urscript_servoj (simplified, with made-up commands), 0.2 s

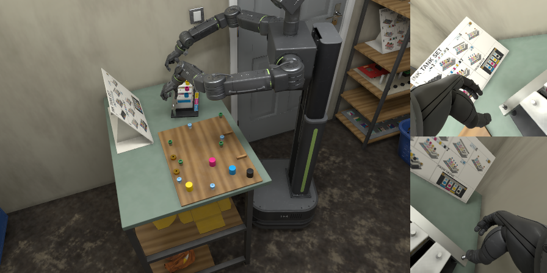R joints 88 51 -103 76 73 -42 32, 651 -327 151, 0 1 -100, 100 5 0, 38, tips 13 14 105, 20 65 105, 6 65 105, -8 34 55, -18 33 50. L joints 84 7 -98 69 51 -68 77, 634 -34 152, 0 0 -100, -100 -6 0, 38, tips 13 -14 104, 19 -64 105, 5 -65 105, -9 -34 56, -18 -33 50. Torso joints 759. Base. Camera 328 1295 1127, 8 -72 -69, -100 -4 -7
right: servoj([1.5302, 0.8978, -1.7998, 1.3301, 1.2698, -0.7272, 0.5645])
right: rq_move(135)
right: set_thumb([0.013, 0.014, 0.105])
right: set_index([0.020, 0.065, 0.105])
right: set_middle([0.006, 0.065, 0.105])
right: set_ring([-0.008, 0.034, 0.055])
right: set_little([-0.018, 0.033, 0.050])
left: servoj([1.4668, 0.1164, -1.7123, 1.2017, 0.8834, -1.1781, 1.3465])
left: rq_move(135)
left: set_thumb([0.013, -0.014, 0.104])
left: set_index([0.019, -0.064, 0.105])
left: set_middle([0.005, -0.065, 0.105])
left: set_ring([-0.009, -0.034, 0.056])
left: set_little([-0.018, -0.033, 0.050])
set_torso([0.759])
set_base([0.000, 0.000, 0.0000])

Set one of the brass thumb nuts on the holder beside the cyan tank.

right: servoj([1.5316, 0.8960, -1.8005, 1.3323, 1.2655, -0.7298, 0.5695])
right: rq_move(134)
right: set_thumb([0.013, 0.013, 0.105])
right: set_index([0.021, 0.064, 0.105])
left: servoj([1.4667, 0.1209, -1.7119, 1.2057, 0.8833, -1.1768, 1.3470])
left: set_ring([-0.009, -0.033, 0.056])
left: set_little([-0.018, -0.033, 0.049])
set_base([0.000, 0.006, 0.0697])
